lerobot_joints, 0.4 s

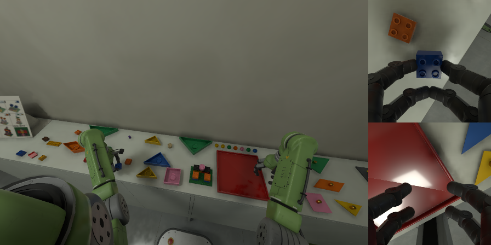R joints 20 -27 91 51 113 156 -145, 439 -327 114, 0 0 -100, -53 -85 0, 44, tips 18 -30 146, 18 30 146, -18 29 146, -18 -29 146. L joints 43 -26 83 51 52 -138 35, 367 463 54, 0 1 -100, -90 -43 0, 25, tips 18 19 146, 18 -22 146, -18 -5 140, -18 5 140. Torso joints 731. Base. Camera 113 16 722, 71 13 -70, 18 -98 0
{"right_j1.pos": 20.0, "right_j2.pos": -27.3, "right_j3.pos": 91.5, "right_j4.pos": 51.3, "right_j5.pos": 113.5, "right_j6.pos": 155.7, "right_j7.pos": -144.9, "right_grip.pos": 35, "right_thumb_x.pos": 18.1, "right_thumb_y.pos": -29.9, "right_thumb_z.pos": 146.0, "right_index_x.pos": 18.4, "right_index_y.pos": 30.0, "right_index_z.pos": 146.5, "right_middle_x.pos": -18.4, "right_middle_y.pos": 29.1, "right_middle_z.pos": 146.4, "right_ring_x.pos": -18.4, "right_ring_y.pos": -29.2, "right_ring_z.pos": 146.2, "left_j1.pos": 42.7, "left_j2.pos": -26.0, "left_j3.pos": 83.3, "left_j4.pos": 50.7, "left_j5.pos": 52.2, "left_j6.pos": -138.0, "left_j7.pos": 34.9, "left_grip.pos": 20, "left_thumb_x.pos": 18.0, "left_thumb_y.pos": 19.3, "left_thumb_z.pos": 145.7, "left_index_x.pos": 18.4, "left_index_y.pos": -21.5, "left_index_z.pos": 145.8, "left_middle_x.pos": -18.4, "left_middle_y.pos": -4.9, "left_middle_z.pos": 140.2, "left_ring_x.pos": -18.4, "left_ring_y.pos": 5.3, "left_ring_z.pos": 140.0, "t1.pos": 731.4, "forward.pos": 0.0, "left.pos": 0.0, "turn_left.pos": 0.0}

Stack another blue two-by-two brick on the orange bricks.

{"right_j1.pos": 20.0, "right_j2.pos": -27.3, "right_j3.pos": 91.5, "right_j4.pos": 51.3, "right_j5.pos": 113.5, "right_j6.pos": 155.7, "right_j7.pos": -144.9, "right_grip.pos": 35, "right_thumb_x.pos": 18.1, "right_thumb_y.pos": -29.7, "right_thumb_z.pos": 146.0, "right_index_x.pos": 18.4, "right_index_y.pos": 29.8, "right_index_z.pos": 146.5, "right_middle_x.pos": -18.4, "right_middle_y.pos": 28.6, "right_middle_z.pos": 146.4, "right_ring_x.pos": -18.4, "right_ring_y.pos": -29.5, "right_ring_z.pos": 146.3, "left_j1.pos": 42.7, "left_j2.pos": -26.5, "left_j3.pos": 87.6, "left_j4.pos": 48.5, "left_j5.pos": 54.8, "left_j6.pos": -141.5, "left_j7.pos": 37.5, "left_grip.pos": 8, "left_thumb_x.pos": 18.5, "left_thumb_y.pos": -5.1, "left_thumb_z.pos": 134.1, "left_index_x.pos": 18.4, "left_index_y.pos": 14.6, "left_index_z.pos": 127.3, "left_middle_x.pos": -18.4, "left_middle_y.pos": 12.4, "left_middle_z.pos": 129.9, "left_ring_x.pos": -18.4, "left_ring_y.pos": -12.5, "left_ring_z.pos": 130.0, "t1.pos": 731.4, "forward.pos": 0.0, "left.pos": 0.2, "turn_left.pos": 0.0}
